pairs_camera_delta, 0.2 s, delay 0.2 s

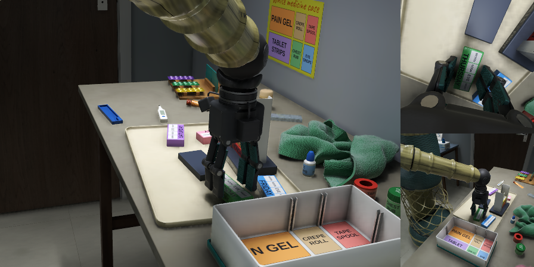R 55 84 853, -5 93 36, 89 -12 44, 55. Camera 419, 5 -93 -36

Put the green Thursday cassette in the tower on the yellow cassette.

position x=+0 y=+2 z=+0
